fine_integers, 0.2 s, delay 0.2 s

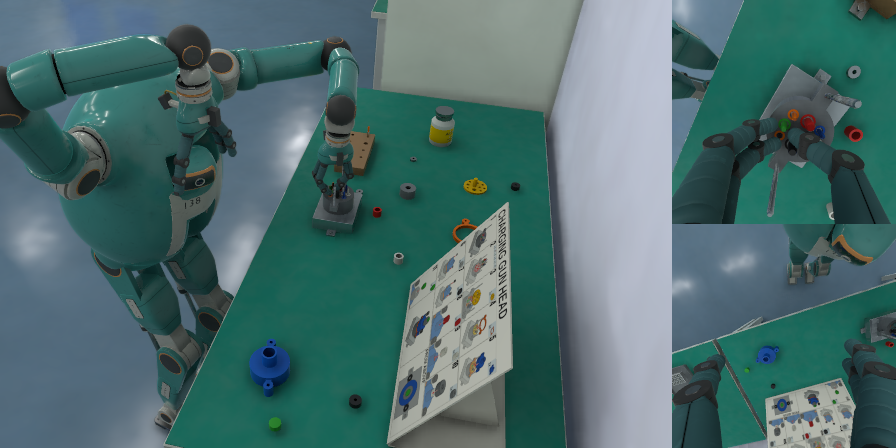R 322 -187 395, 0 0 -100, 0 100 0, 126, tips 0 -75 146, 12 74 147, -12 74 147. L 377 235 97, -8 1 -100, 73 69 -5, 8, tips 0 13 146, 12 -15 147, -12 -10 146. Base. Camera 968 -936 1067, -34 69 -64, 89 46 3
32213,-18699,39500,-11,31371,-6,12610,0,-7489,14558,1152,7364,14674,-1151,7364,14674,37718,23492,9681,-12154,-28108,313,810,0,1290,14569,1152,-1467,14651,-1152,-992,14551,0,0,0

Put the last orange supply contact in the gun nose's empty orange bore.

32198,-18714,39511,-11,31371,-9,12610,0,-7487,14560,1151,7360,14675,-1152,7360,14675,37716,23495,10490,-12152,-28106,309,973,0,1367,14572,1151,-1278,14661,-1151,-1247,14673,1,1,0
